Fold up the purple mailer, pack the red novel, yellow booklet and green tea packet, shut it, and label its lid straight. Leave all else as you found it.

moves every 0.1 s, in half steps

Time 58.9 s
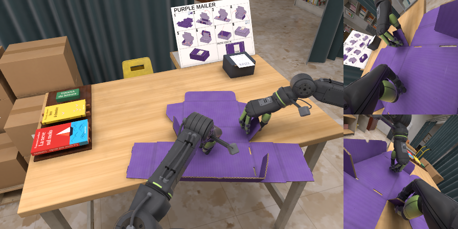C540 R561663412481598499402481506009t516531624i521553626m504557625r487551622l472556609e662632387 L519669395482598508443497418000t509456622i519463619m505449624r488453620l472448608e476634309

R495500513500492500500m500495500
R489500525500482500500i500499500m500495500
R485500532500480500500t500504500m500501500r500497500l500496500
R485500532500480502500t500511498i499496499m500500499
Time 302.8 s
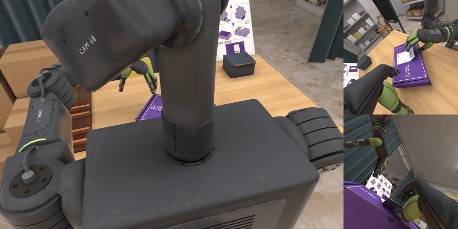C540 R497644417534545583515411542021t515527624i521564625m504564625r488565622l472567609e550662353 L459635442488599493401488497096t515512623i521394624m504394626r488393622l472397603e422590378

hold
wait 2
L542508481500502500500
L585520463e498516498
L604526455500504502500
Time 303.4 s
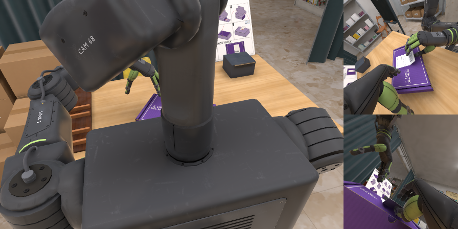C540 R496644417534545583515411542022t515527624i521564625m504564625r488565622l472567609e550662353 L468638439488599493401488498096t515512623i521394624m504394626r488393622l472397603e422592377

Rt500499501 L598524459
L583528465
L560532474
Rt499500500 L533530486
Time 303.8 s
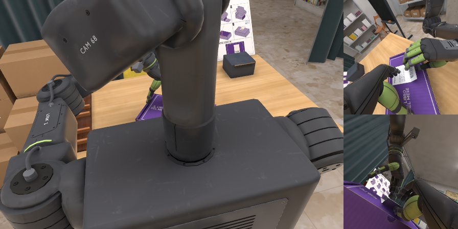C540 R497644417534545583515411542022t516527625i521564625m504564625r488565622l472567609e550662353 L485644432488599493401487499096t515512623i521394624m504394626r488393622l472397603e426596378

L514528495
L502524498
L498522498
L496522498
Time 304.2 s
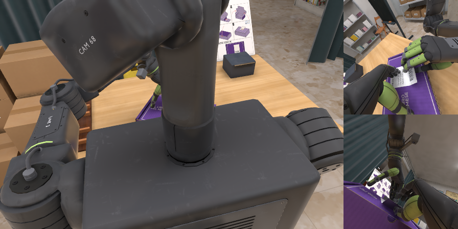C540 R497644417534545583515411542023t515526625i521564625m504564625r488565622l472567609e550662353 L487648432490599494401490499096t515512623i521394624m504395625r488393622l472397603e426599378

hold
Rt499501499 L498520498m500498501
hold
hold
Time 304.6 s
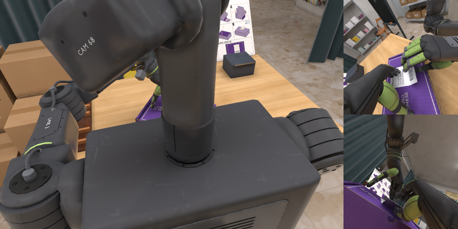C540 R497644417534545583515411542023t515526625i521564625m504564625r488565622l472567609e550662353 L487648432492599494400492499096t515512623i521394624m505395624r488393622l472397603e426599378

Rt499502500 L498518496m499497501
hold
Rt500503500
Rt501502500 Lm498496502
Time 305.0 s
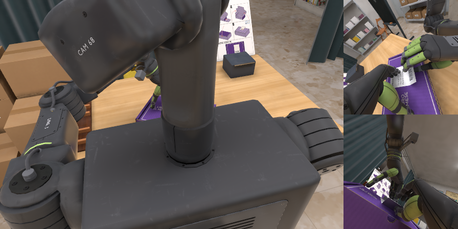C540 R497644417534545583515411542021t514528625i521564625m504564625r488565622l472567609e550662353 L487648432492599494400492499096t515512623i521394624m505395624r488393622l472397603e426600378

hold
hold
hold
hold
Lm499495501
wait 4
Lm498494500
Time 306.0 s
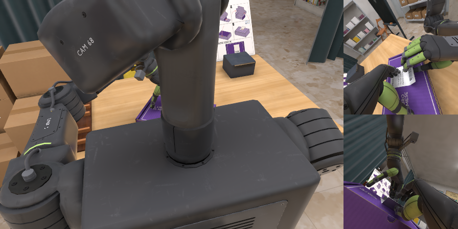C540 R496643417534545583515411542020t515529624i521564625m504564625r488565622l472567609e550662353 L487648432492600494400492499096t515512623i521394624m504395626r488393622l472397603e425600378

R500498498 L500524498
R499498494 L500526498
R497500486 L500528498
R494500479
